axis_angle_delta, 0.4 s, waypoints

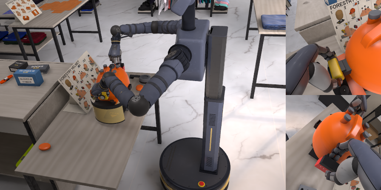R 527 -68 265, -2 -5 -100, -11 99 -4, 33, tips 15 22 124, 24 71 125, 6 70 125, -10 40 63, -21 39 57. L 513 246 236, 1 -37 -93, -100 -4 1, 47, tips 15 -16 124, 24 -79 125, 6 -79 125, -10 -43 56, -22 -42 51. Base. Camera -190 1424 1163, 29 -76 -58, -95 -30 -9

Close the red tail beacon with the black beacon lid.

right position: 0.0 0.2 3.1; gripper: 3.4; thumb: 0.0 0.1 0.0; index: 0.0 0.0 0.1; middle: 0.1 0.1 0.1; ring: 0.0 0.0 0.2; little: 0.0 0.0 0.1
left position: 0.0 -0.1 0.0; rotation: 0.11 -0.31 -0.95 0.1; gripper: 3.2; thumb: 0.5 -4.6 -1.7; index: -0.2 2.5 -0.6; middle: -0.1 2.3 -0.8; ring: 0.0 0.0 0.0; little: 0.0 0.0 0.0
